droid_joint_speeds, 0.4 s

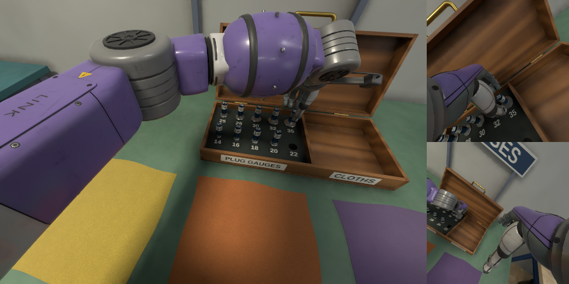R joints 45 118 29 102 -64 87 -156, 390 -352 403, 0 0 -100, 100 0 0, 96, tips 15 -12 123, 21 106 124, 4 106 125, -13 107 122. L joints 121 -4 -89 69 54 -76 71, 601 -156 79, 2 0 -100, -99 12 -2, 43, tips 15 -18 124, 21 -75 126, 4 -76 125, -13 -75 122. Torso joints 361. Base. Head 9 49. Camera 184 12 387, 65 10 -75, 15 -99 0

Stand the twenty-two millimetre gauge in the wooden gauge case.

[0.00, 0.00, 0.00, 0.00, 0.00, 0.00, 0.00, 0.00, 0.000, 0.000, 0.000, 0.000, 0.000, 0.000, 0.000, 0.000, 0.000, 0.000, 0.000, 0.000, 0.14, 0.36, 0.10, 0.46, 0.12, -0.20, 0.05, 0.55, 0.000, 0.000, 0.000, 0.000, 0.000, 0.000, 0.000, 0.000, 0.000, 0.000, 0.000, 0.000, -0.001, 0.000, 0.000, 0.000, 0.00, 0.00]
